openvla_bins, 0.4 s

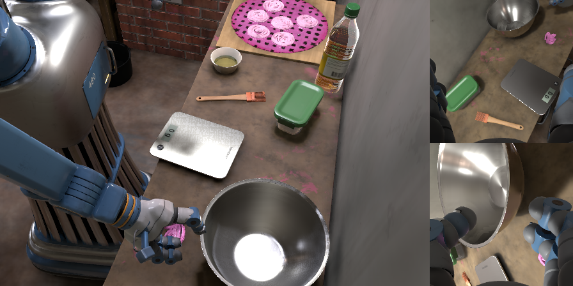R -59 177 737, 73 46 49, -66 64 39, 47, tips 0 -35 116, 15 35 117, -15 35 117. L -59 -331 836, 38 92 -7, -93 38 -2, 115, tips 0 72 116, 15 -71 117, -15 -71 117. Camera 858, 1 -61 -79

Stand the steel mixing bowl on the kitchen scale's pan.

150 153 147 128 128 128 72 128 131 128 128 125 128 128 125 128 128 128 128 128 128 128 255 128 128 128 128 128 128 128 128 128
